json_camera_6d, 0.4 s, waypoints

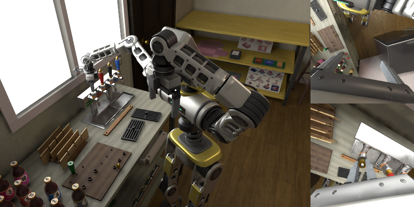R -398 -95 1593, 1 81 59, -24 -57 79, 19. L 26 2 809, 1 81 59, 57 48 -67, 110. Base. Camera 1124, -1 -81 -59
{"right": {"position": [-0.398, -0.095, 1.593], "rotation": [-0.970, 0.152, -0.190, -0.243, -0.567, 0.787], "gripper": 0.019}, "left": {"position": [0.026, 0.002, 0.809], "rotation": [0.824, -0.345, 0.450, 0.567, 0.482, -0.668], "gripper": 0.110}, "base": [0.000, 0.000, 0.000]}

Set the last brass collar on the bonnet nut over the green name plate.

{"right": {"position": [-0.398, -0.090, 1.597], "rotation": [-0.929, 0.222, -0.295, -0.369, -0.544, 0.754], "gripper": 0.000}, "left": {"position": [0.026, 0.002, 0.809], "rotation": [0.824, -0.345, 0.450, 0.567, 0.482, -0.668], "gripper": 0.110}, "base": [0.000, 0.000, 0.000]}
